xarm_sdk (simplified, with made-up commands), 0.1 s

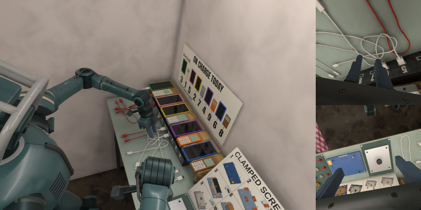R 362 -206 267, 0 0 -100, 0 100 0, 110. L 521 210 72, 24 -23 -94, 71 71 1, 27. Base. Camera 257 -405 866, 30 68 -67, 94 -33 9
right.set_servo_cartesian([361.8, -206.3, 267.3, 180.0, 0.0, -180.0])
right.set_gripper_position(850)
left.set_servo_cartesian([520.5, 209.9, 72.0, 179.6, 19.6, 134.7])
left.set_gripper_position(207)
base.move(0.0, 0.0, 0.0)

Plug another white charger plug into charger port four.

right.set_servo_cartesian([361.9, -206.3, 267.6, 180.0, 0.0, -180.0])
left.set_servo_cartesian([487.2, 177.0, 72.9, 179.9, 19.7, 110.0])
base.move(0.2, 0.0, 0.0)
